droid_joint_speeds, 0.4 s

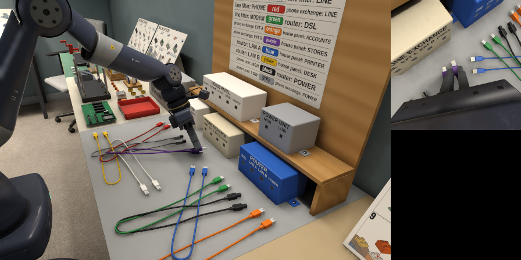R joints -8 42 77 -30 52 45, 615 -6 50, 27 -36 -89, -36 -90 25, 13. Torso joints 372. Base. Camera 299 -643 486, 39 79 -48, 90 -44 1

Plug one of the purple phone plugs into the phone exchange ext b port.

[0.09, -0.08, 0.08, 0.25, -0.32, -0.47, 1.00, 0.000, 0.000, 0.000, 0.000]
